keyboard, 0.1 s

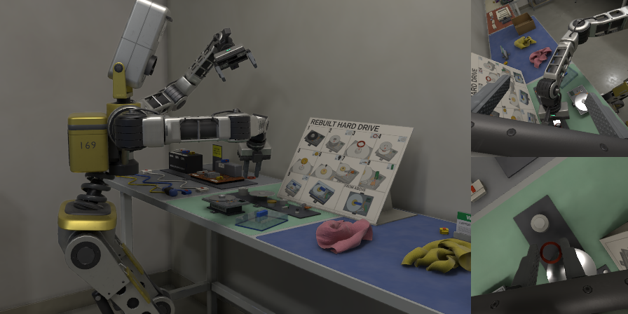R 57 367 1908, -10 91 39, 96 -1 27, 31. L 12 1 1922, 30 53 -80, -92 39 -8, 110. Base. Camera 1259, 0 16 99, 100 0 0

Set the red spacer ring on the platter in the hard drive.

R> a11 s18 e3 x3
